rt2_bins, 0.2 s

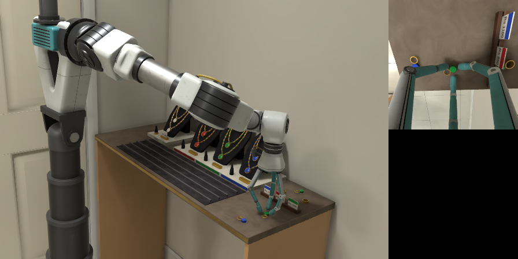R 437 -519 19, 0 0 -100, 78 -62 0, 26, tips 0 -19 200, 17 10 200, -17 10 200. Base. Camera -651 -1277 722, 66 68 -32, 72 -69 4

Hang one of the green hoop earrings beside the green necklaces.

0 128 128 123 128 128 128 217 128 128 128 128 128 128 128 128 128 128 128 128
